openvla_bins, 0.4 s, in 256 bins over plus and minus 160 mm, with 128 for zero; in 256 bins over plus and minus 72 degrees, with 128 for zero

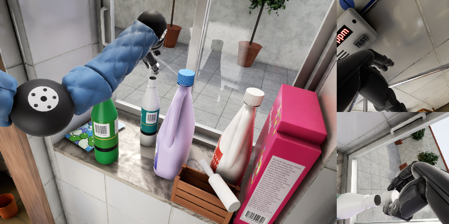R -52 -149 738, 24 57 78, -43 -66 61, 26, tips 17 24 124, 25 66 125, 6 67 125, -14 43 56. L -764 -441 763, -11 82 56, -40 48 -78, 96, tips 17 13 122, 29 -106 123, 6 -107 125, -18 -107 121. Camera 630, 11 -82 -56

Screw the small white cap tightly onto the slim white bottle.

127 130 128 128 127 127 31 128 128 128 128 128 128 128 128 128 128 128 128 128 128 128 128 128 128 255 128 128 128 128 128 128 128 128 128 128 128 128
